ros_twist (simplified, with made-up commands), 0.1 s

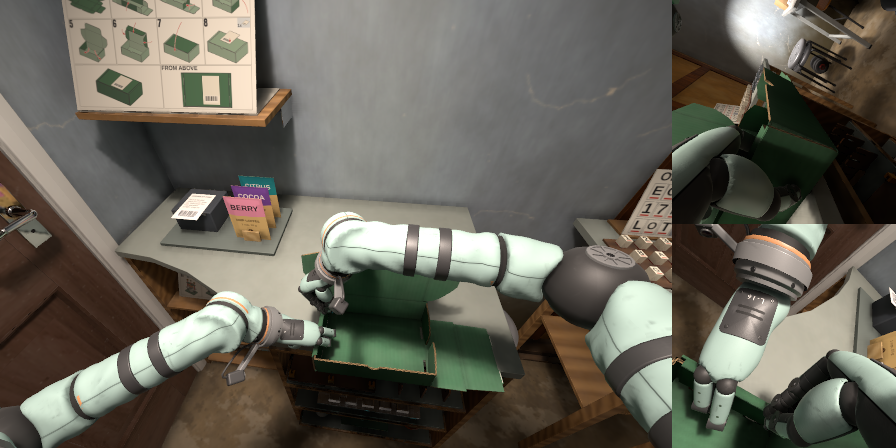R 443 84 882, -4 -27 -96, 27 92 -27, 0, tips 12 35 104, 18 41 105, 4 40 104. L 402 98 822, 33 -16 -93, -10 98 -20, 5, tips 13 -40 102, 18 -56 104, 4 -59 105. Base. Head 8 34. Camera 152 13 1367, 74 11 -66, 14 -99 -2

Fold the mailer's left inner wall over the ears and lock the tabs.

right_twist: {linear: {x: -0.008, y: -0.007, z: 0.004}, angular: {x: 0.00, y: 0.00, z: 0.00}}
right_gripper: {position: 0.000}
right_thumb: {thumb_x: 0.000, thumb_y: 0.000, thumb_z: 0.000}
right_index: {index_x: 0.000, index_y: 0.000, index_z: 0.000}
right_middle: {middle_x: 0.000, middle_y: 0.000, middle_z: 0.000}
left_twist: {linear: {x: 0.000, y: 0.000, z: 0.000}, angular: {x: 0.00, y: 0.00, z: 0.00}}
left_gripper: {position: 0.000}
left_thumb: {thumb_x: 0.000, thumb_y: 0.000, thumb_z: 0.000}
left_index: {index_x: 0.000, index_y: 0.000, index_z: 0.000}
left_middle: {middle_x: 0.000, middle_y: 0.000, middle_z: 0.000}
cmd_vel: {linear: {x: 0.000, y: 0.000}, angular: {z: 0.00}}
head: {pan: 0.00, tilt: 0.00}
